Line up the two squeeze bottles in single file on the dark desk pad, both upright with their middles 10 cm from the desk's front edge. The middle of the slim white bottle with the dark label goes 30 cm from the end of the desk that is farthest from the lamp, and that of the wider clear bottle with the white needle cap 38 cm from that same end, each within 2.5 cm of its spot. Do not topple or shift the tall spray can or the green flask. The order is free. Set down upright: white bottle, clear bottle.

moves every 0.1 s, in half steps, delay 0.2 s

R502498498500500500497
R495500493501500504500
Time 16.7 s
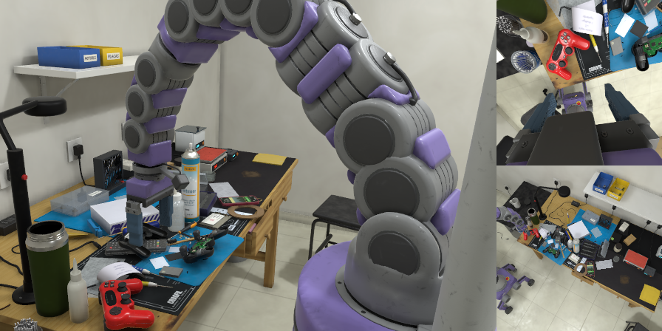C518 R456611462500600501542499591094e484499440

R486508485506500511492
R476518477508500520500
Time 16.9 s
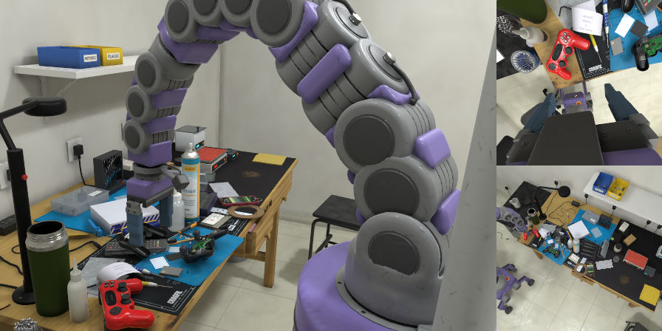C518 R456611462500600501542499591091e484499440

R467526469511500529494
R464532465514500533500
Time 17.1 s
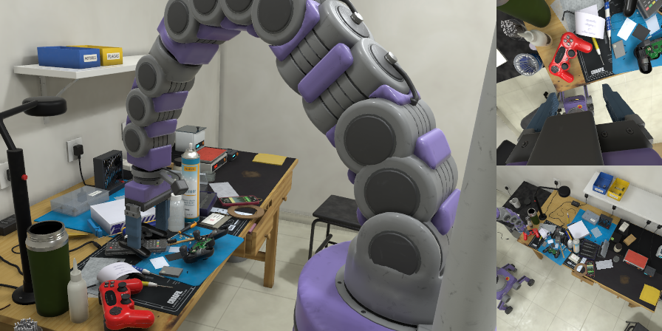C518 R453612460494600504542499591085e484499439

R462534464516500534493
R462536464516498536500
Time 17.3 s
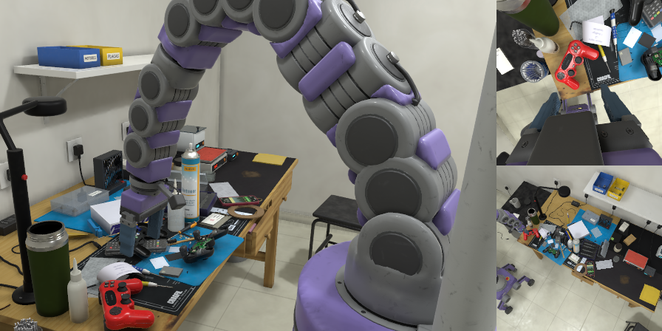C518 R448617456480598509542500591079e484502435

R464538465514498535494
R465536467514500535500
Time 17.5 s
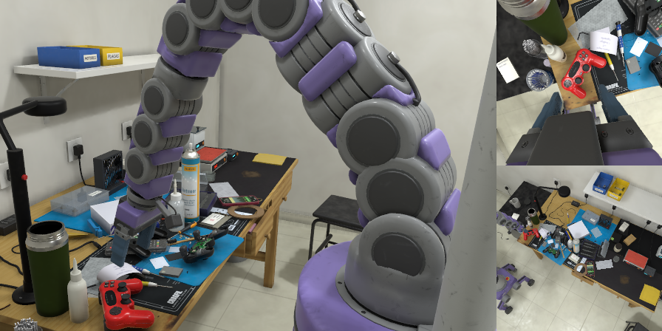C518 R445620453471595514542499591072e484503434

R469536468514500533500
R474526477513498527500
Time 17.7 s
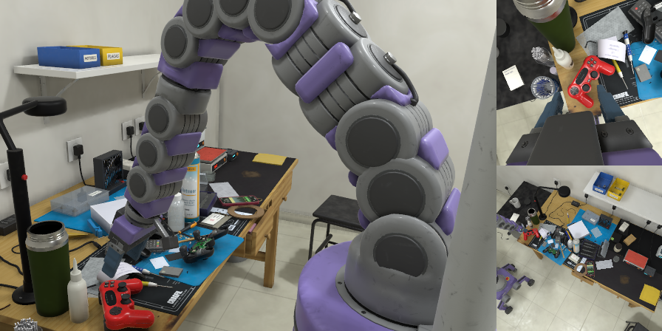C518 R440624450459590519541500591066e483509433

R483518481508498520500
R492510488504500513500
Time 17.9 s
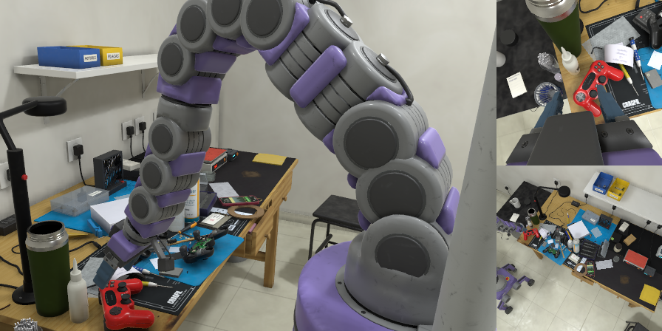C518 R437628447450583523541499591066e482516432

R499502496501500506497
hold
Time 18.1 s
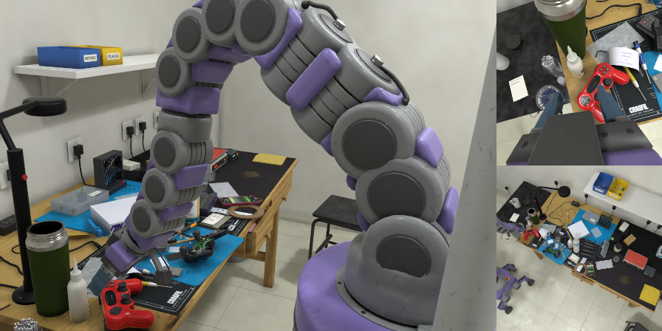C518 R435630445444579525541500591066e481522431

hold
hold
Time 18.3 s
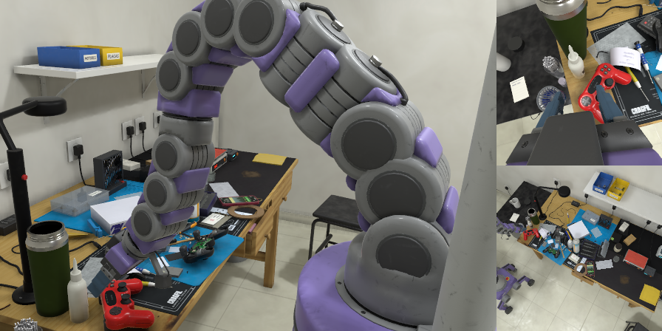C518 R435630445444579525541500591063e481522431

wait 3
R502496498
hold
R502496500
R502496500
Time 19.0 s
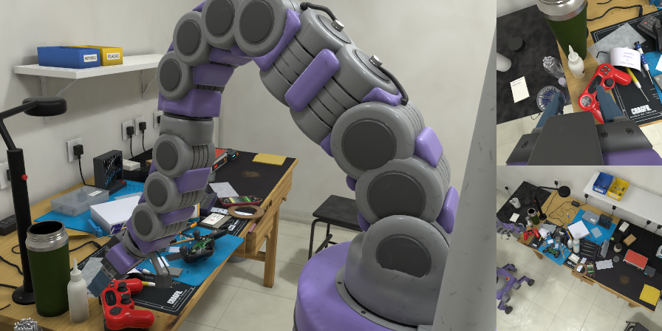C518 R435630445443579525540500591063e482522432

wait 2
R493504503
R482514509502500502500
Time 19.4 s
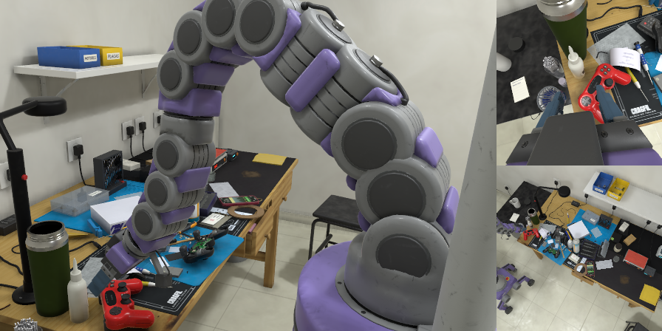C518 R435630445443579525540500591063e482522432

R467524514503500505500
R458530517503500507500
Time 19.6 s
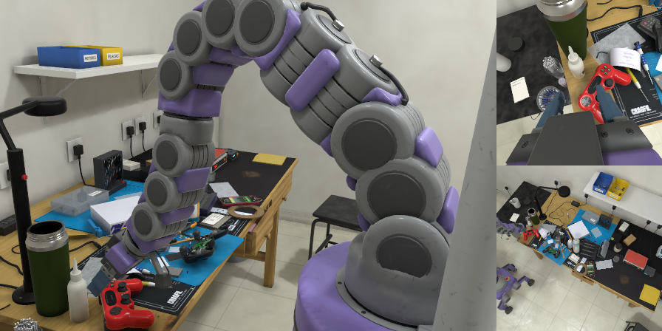C518 R434631445443579525541500591063e480524432

R458536517
R457534521503500505497
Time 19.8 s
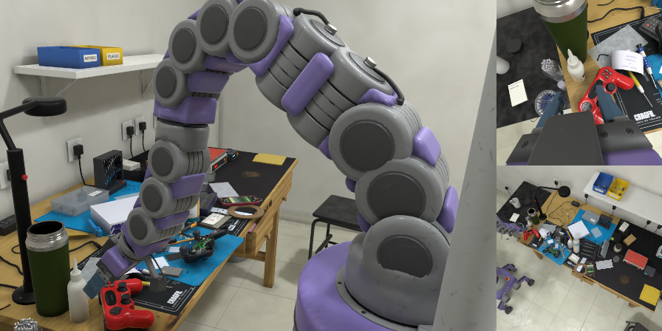C518 R431633447442577526541500591063e479526432

R458528517503500507497
R465526514
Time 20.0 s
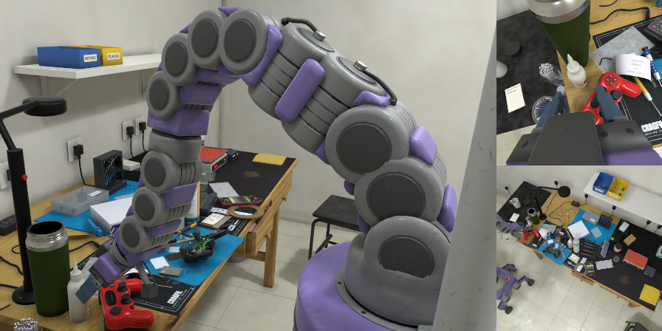C518 R424639450441576526540500591063e475534433

R471520513
R480514508
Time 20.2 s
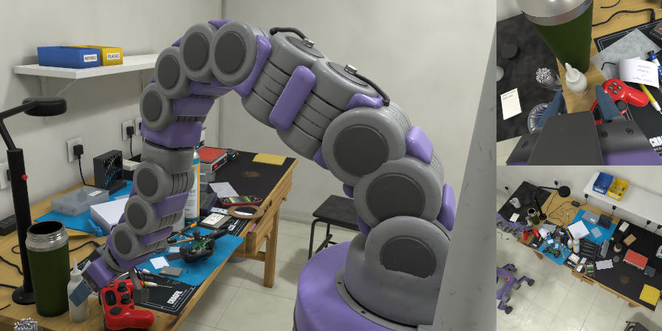C518 R420642452439575527540500591060e472538434

R489508506
hold
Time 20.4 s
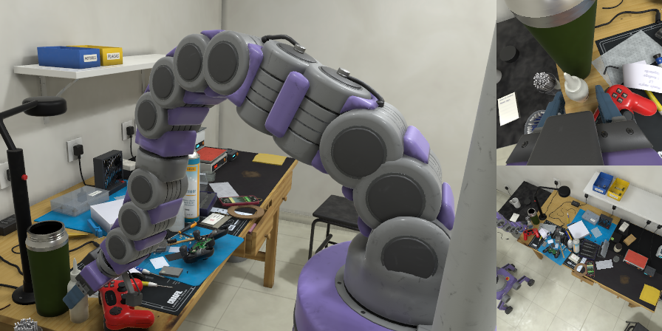C518 R417644453439575527540500592060e471539433

hold
R502496498502500500495
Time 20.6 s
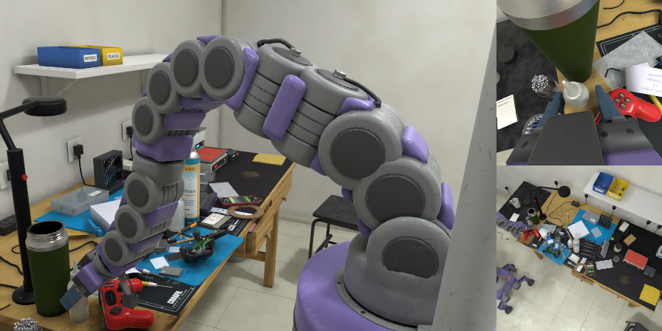C518 R415646454439575527540500592060e470541433

hold
R502498498500500500495
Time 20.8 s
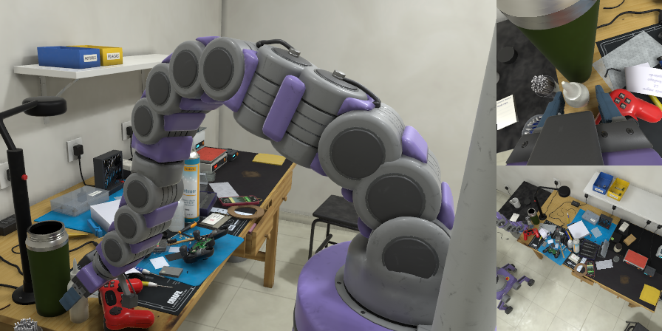C518 R416646453439575527540500592060e470541433

R502498500500500502495
hold
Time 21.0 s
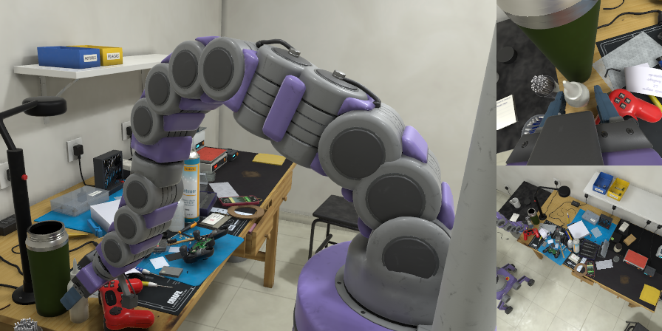C518 R416646453439574527540499591055e470541433

R502496500500500500495
hold
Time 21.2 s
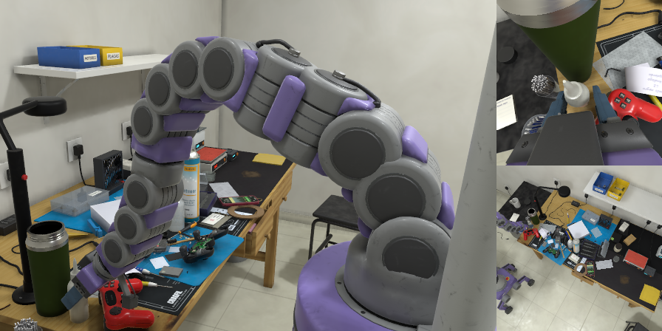C518 R416646453439574527540500592050e470541433

R500496498500500500495
hold
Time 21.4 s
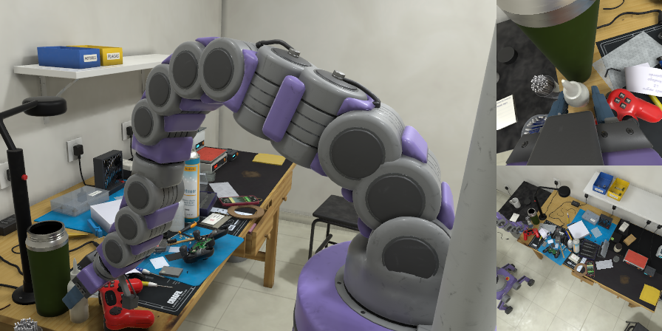C518 R416646453439574527540500592045e470541433

R502498500500500500495
hold
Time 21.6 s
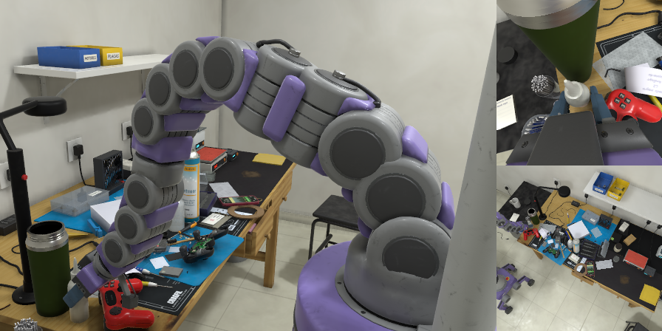C518 R416646453439574527540500592040e470541433

R502498500
R502494498
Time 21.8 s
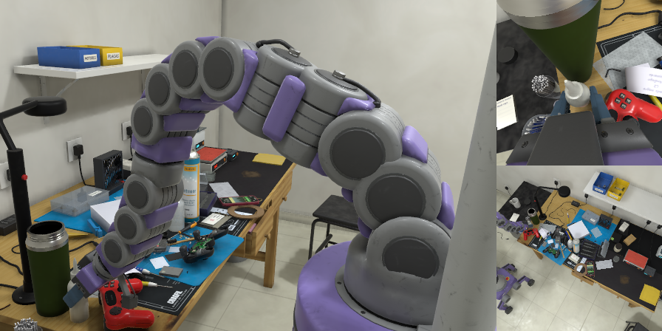C518 R416646453439574527540500592039e470541433

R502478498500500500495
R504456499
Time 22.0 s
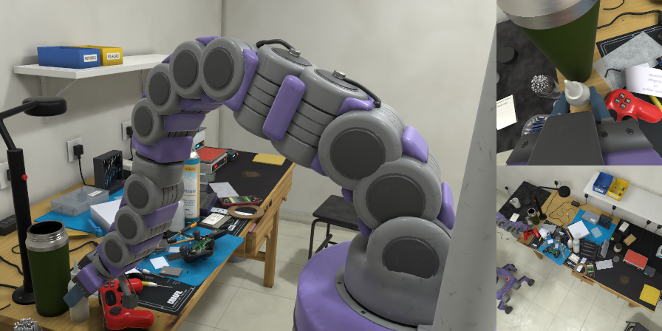C518 R416646453439574527540500592039e470541433

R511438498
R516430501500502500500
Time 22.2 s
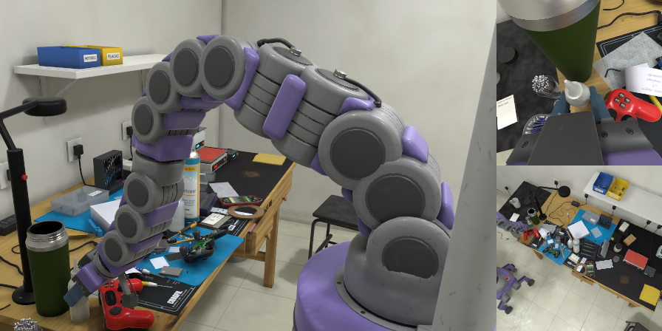C518 R416644453439574527540500591039e471539433

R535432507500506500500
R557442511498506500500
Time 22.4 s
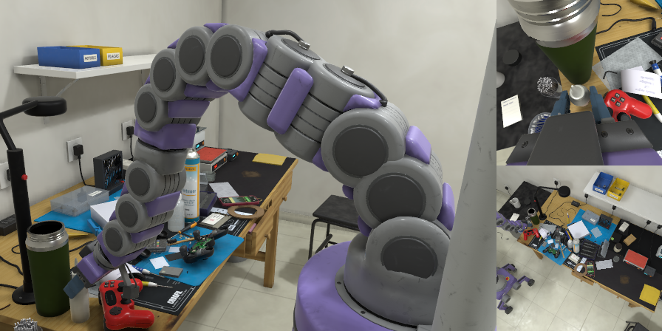C518 R417638453439574527540500591039e472533433

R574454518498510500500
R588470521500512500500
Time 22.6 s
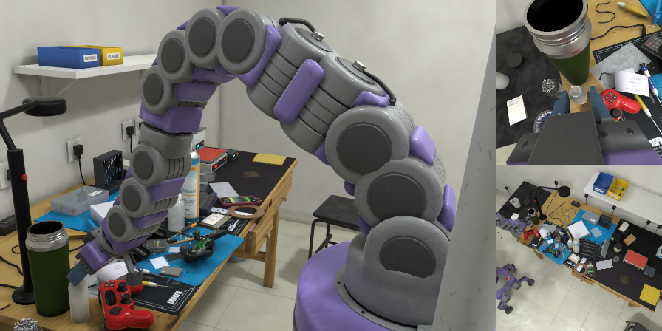C518 R420631453439574529542499591039e476526433

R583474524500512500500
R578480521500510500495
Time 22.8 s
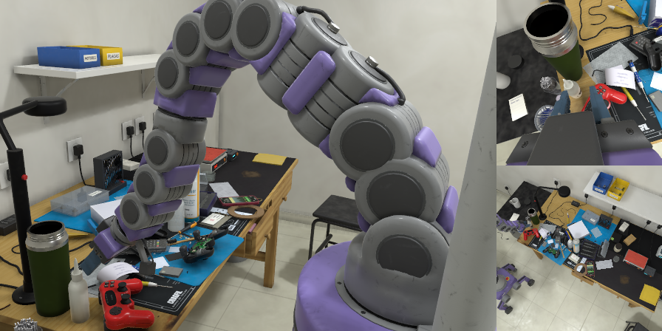C518 R428626455440574530546500589039e482521435

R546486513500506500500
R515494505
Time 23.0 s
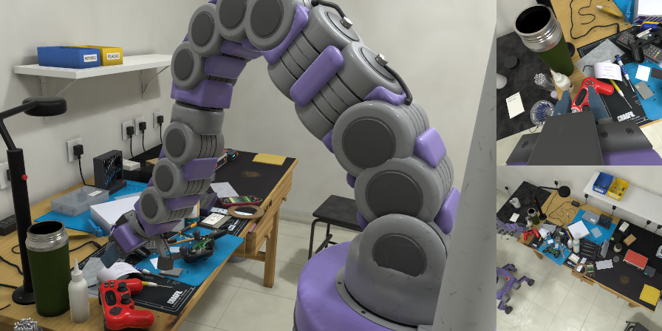C518 R440622458442574534550500586034e491517439

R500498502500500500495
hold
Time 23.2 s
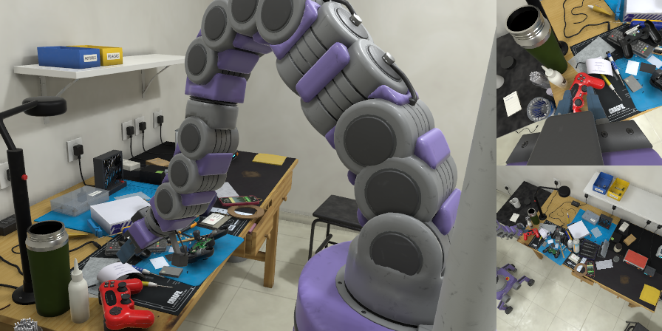C518 R444621459442574534552500586029e492516439

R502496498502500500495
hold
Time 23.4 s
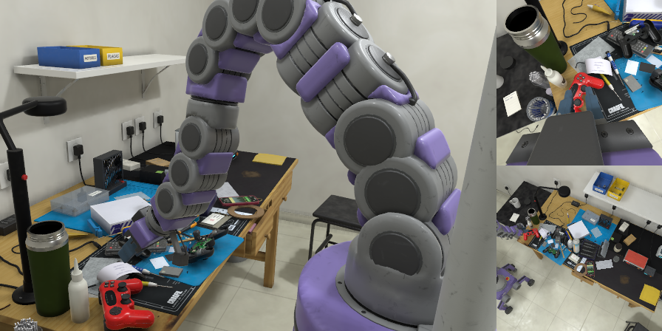C518 R443622459442574534552501586024e492516440

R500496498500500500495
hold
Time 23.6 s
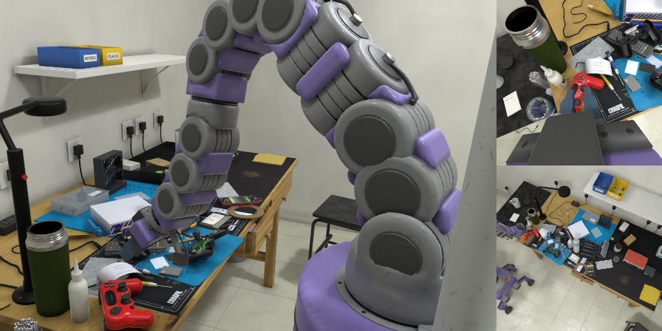C518 R444622459442574535552500586019e492516439

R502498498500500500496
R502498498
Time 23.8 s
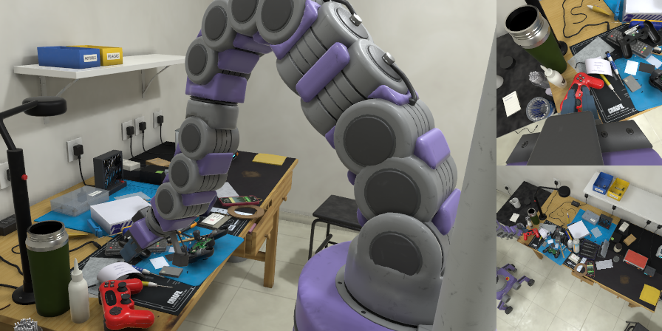C518 R443621459442574535552500586014e492516439

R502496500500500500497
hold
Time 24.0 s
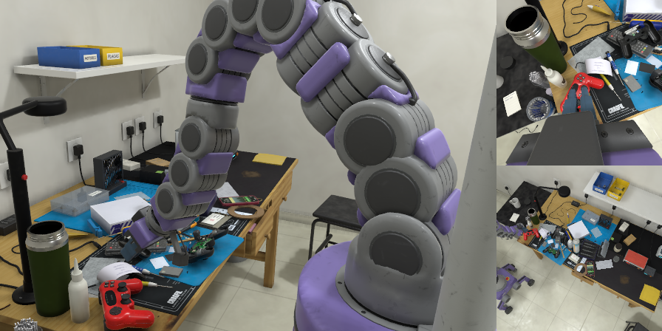C518 R444622459442574535552500586010e492516439

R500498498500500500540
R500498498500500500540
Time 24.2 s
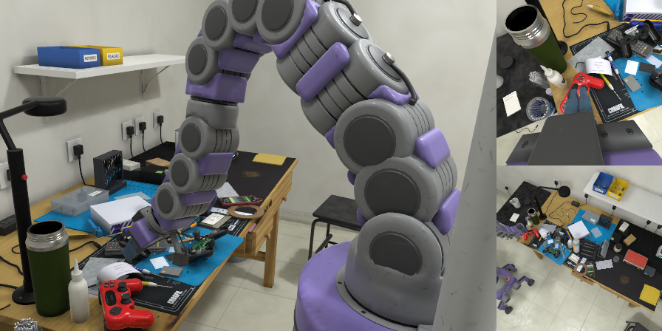C518 R444621459443574534552500586004e492516439

R502496498502500500540
R502496498502500500540
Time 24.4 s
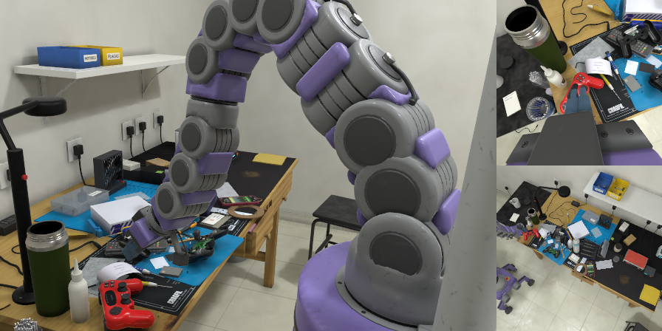C518 R443622459443574534552500586008e492516439

R500498498500500500538
hold
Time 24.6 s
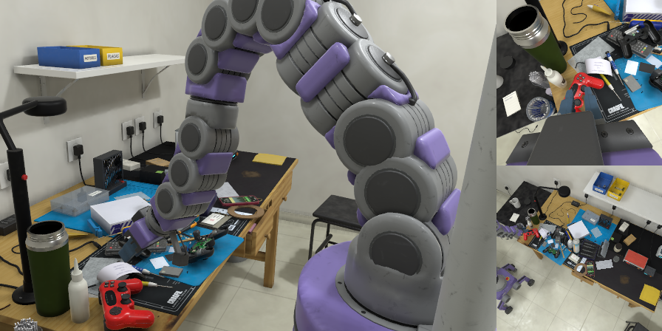C518 R444621459443574535552500586026e492516439

hold
hold
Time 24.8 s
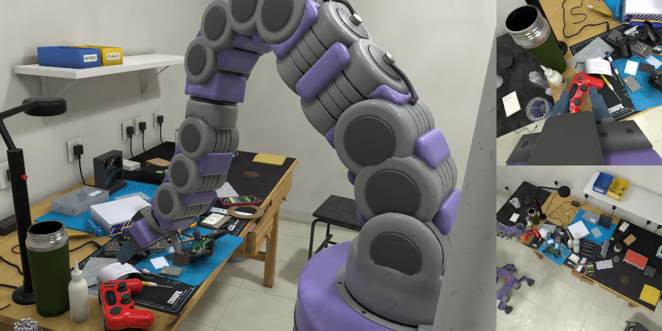C518 R443622459443574535552500586044e492516439

hold
R493504493500498500500
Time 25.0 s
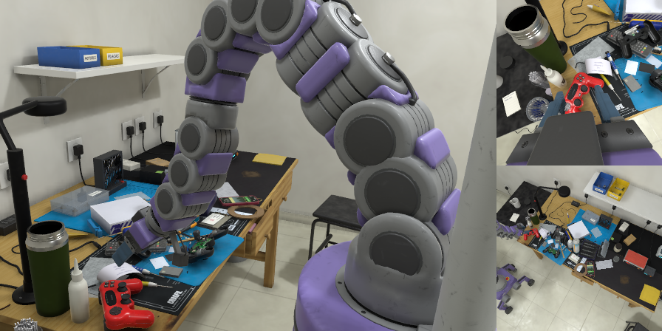C518 R443622459443574535552500586062e492516439

R481516484500494500500
R466530473500492500500
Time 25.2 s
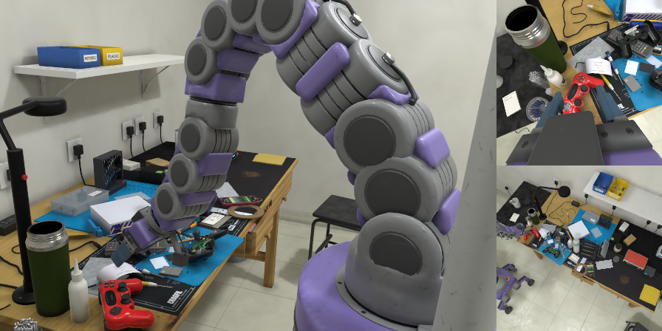C518 R443622459443574535551500586064e491517439

R454540463500490500500
R448546462500488500500
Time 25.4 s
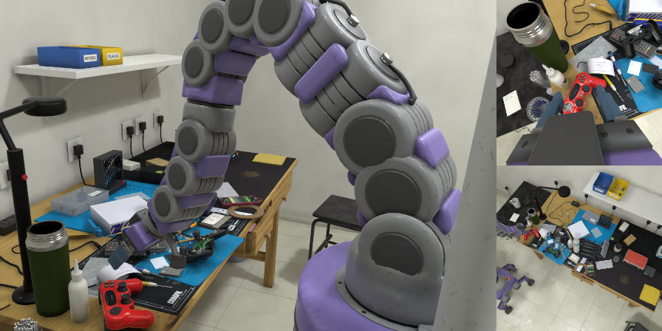C518 R441623458442574534550500587064e490518438

R447546468500488500500
R448546482500492500500
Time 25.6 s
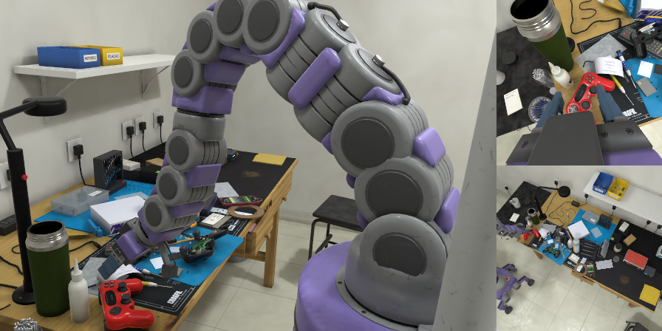C518 R434630453441575530545500589064e482525435

R454546497500496500497
R455538510
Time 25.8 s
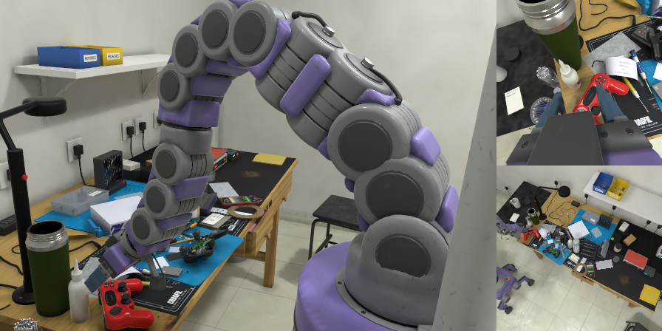C518 R430634451440574528542500591064e480528434

R465536512500500500497
R469524515
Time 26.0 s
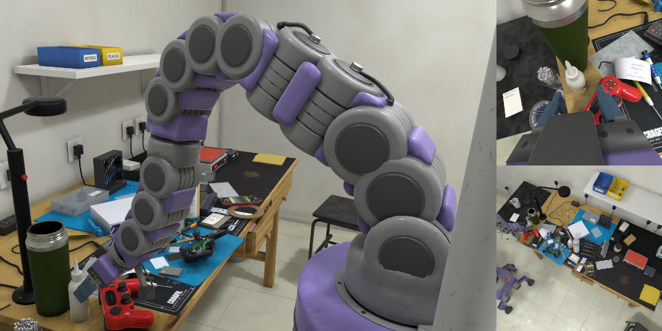C518 R424639451439574528541500591063e475533434

R475518512
R486510508
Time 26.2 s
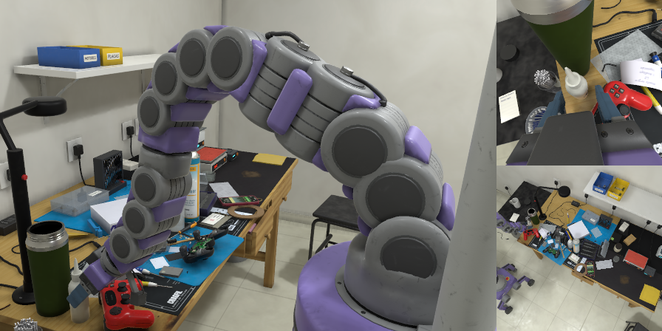C518 R419643452439575527541500591060e472538433

hold
hold
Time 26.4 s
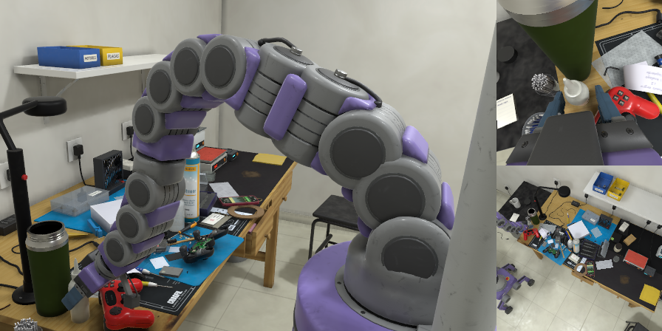C518 R416646454439574527541500591060e470541433

R502498500500500500495
hold
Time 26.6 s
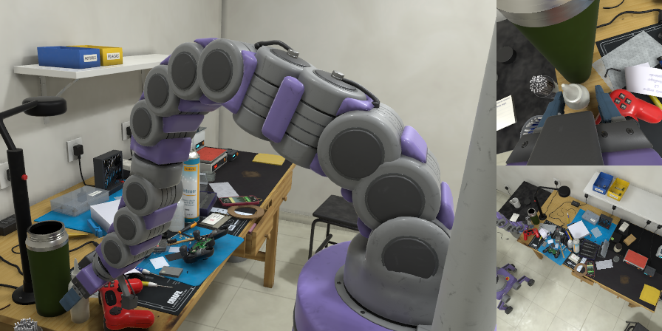C518 R416646454439574527541500591060e470541433

hold
R502496498500500502495
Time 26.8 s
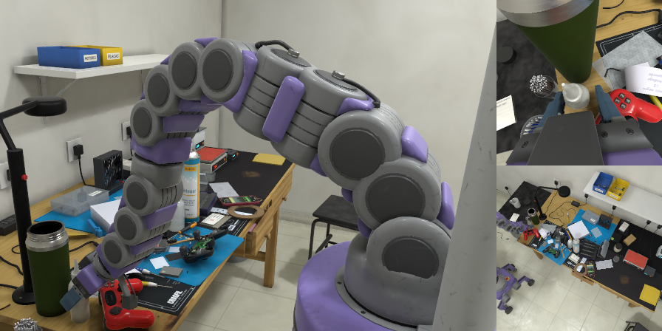C518 R415646454439574527541500591055e470542433

hold
R502498500500500500495
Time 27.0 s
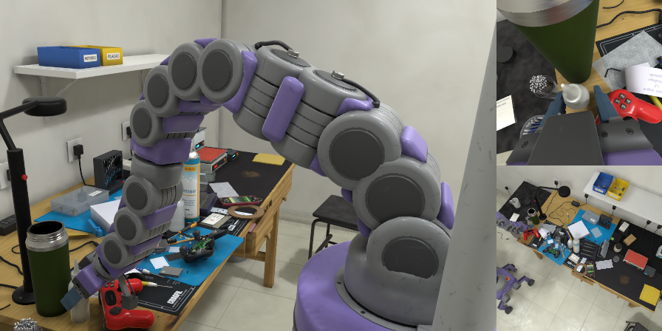C518 R415646454439574527541500591055e470542433

hold
R502496500500500500495
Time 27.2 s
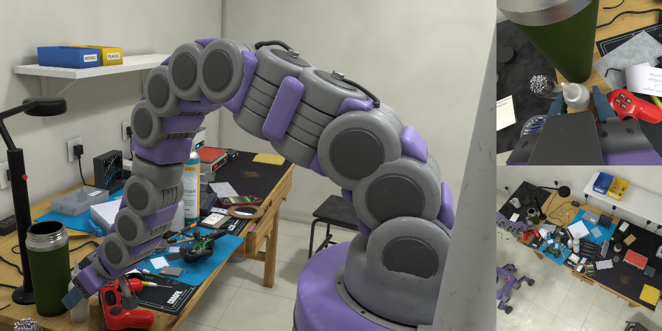C518 R416646454439574527541500591045e470542433

hold
R502496498500500500495
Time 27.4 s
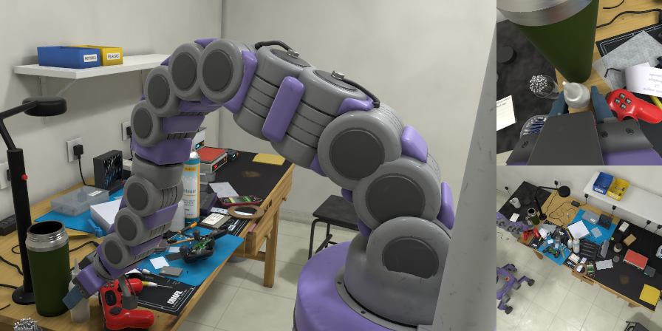C518 R415646454439574527540500591042e470542433

hold
R502498500500500500495
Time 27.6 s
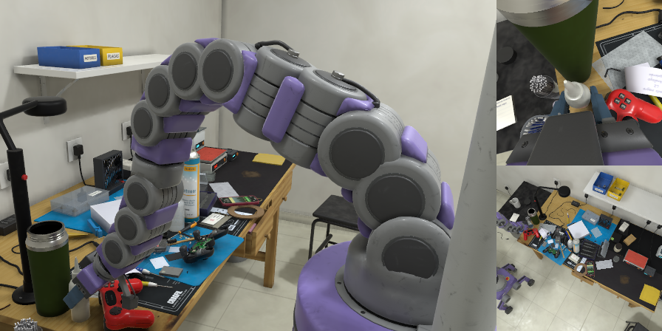C518 R416646454439574527541500591041e470542433

R502498500
R502484498
